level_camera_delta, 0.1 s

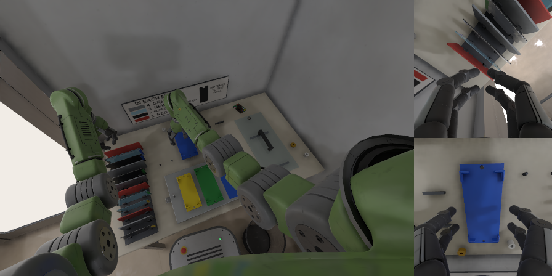R -116 768 485, 1 100 0, -93 1 -37, 96, tips 18 -56 147, 18 56 147, -18 56 147, -18 -56 147. L -424 671 393, 1 100 -1, -49 0 -87, 12, tips 18 15 146, 18 -14 146, -18 -13 146, -18 13 146. Base. Head -15 58. Camera 816, 0 85 53, 100 0 0

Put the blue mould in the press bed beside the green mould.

R500500500500500500501t500500500i500500500m500500500r500500500 L486519500500451501502t500501500i500498500m500499500r500501500 B500500500
